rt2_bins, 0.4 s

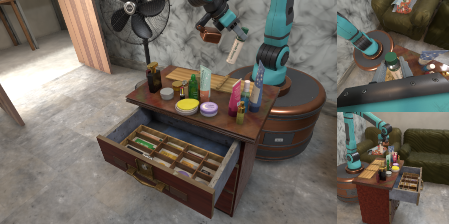R 492 73 879, -61 33 -72, 54 84 -7, 35. Camera 1217 555 1152, -47 -65 -59, -77 63 -8

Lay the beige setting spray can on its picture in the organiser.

0 208 92 141 90 100 110 183
